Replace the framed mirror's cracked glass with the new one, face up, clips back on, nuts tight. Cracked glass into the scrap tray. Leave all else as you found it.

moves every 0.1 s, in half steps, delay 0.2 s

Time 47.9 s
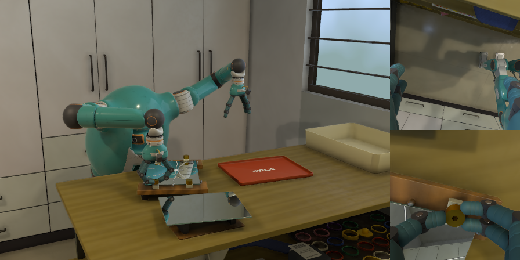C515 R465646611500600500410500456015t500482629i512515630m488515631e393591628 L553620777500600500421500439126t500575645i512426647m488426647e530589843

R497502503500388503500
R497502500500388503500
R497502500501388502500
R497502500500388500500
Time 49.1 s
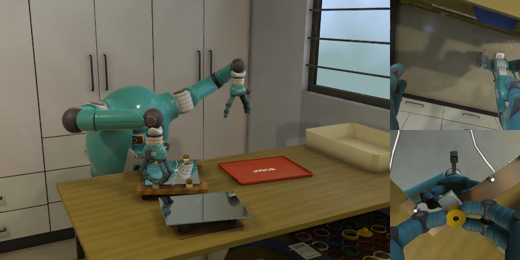C515 R465646611501600500587499450015t500483629i512515630m488515631e392594628 L553620777500600500421500439126t500575645i512426647m488426647e530589843

R500494500500500500500t500506498m500493496
Rt500504499i500495497m500494497
hold
hold
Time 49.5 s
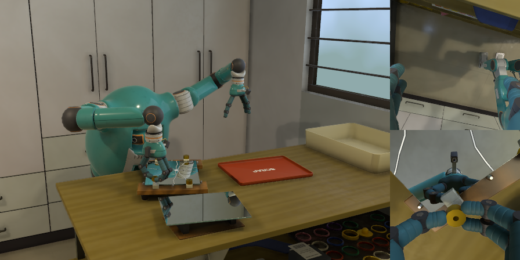C515 R465644611500600500587500450015t500483629i512515630m488515631e392593628 L553620777500600500421500439126t500575645i512426647m488426647e530589843

R493488495500506500500
R484476490500514500500
R470480484500524500500
R462492477500532500500
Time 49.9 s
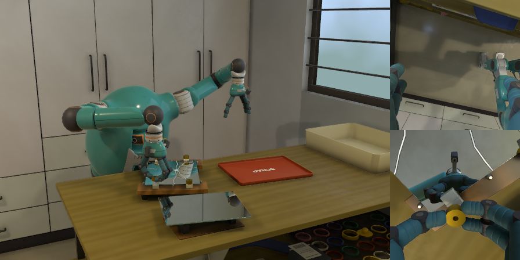C515 R464643611500600500586500449016t500482629i512515630m488515631e392593628 L553620777500600500421500439126t500575645i512426647m488426647e530589843

R458500476500536500500
R458500476500538500500e469492503
R458500476500538500500e467492505
R458500476500536500500e470492505
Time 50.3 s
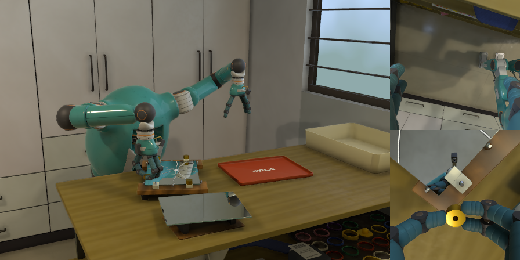C515 R457640606500600500573500431016t500482629i512515630m488515631e386591629 L553620777500600500421500439126t500575645i512426647m488426647e530589843

R458500476500536500500e470496505
R457500474500536500500
R459502477500536500500
R463510479500534500500
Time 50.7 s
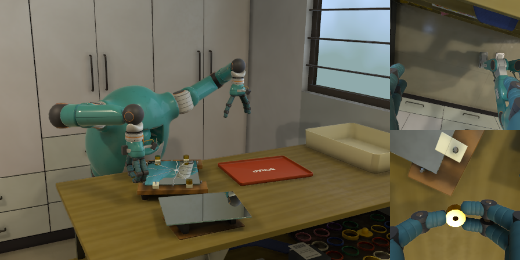C515 R448640601500600500551500414016t500482629i512515630m488515631e379590630 L553620777500600500421500439126t500575645i512426647m488426647e530589843

R473530484498530501500
R481554490498524501500
R490570495500520500500
R496572498500516500500
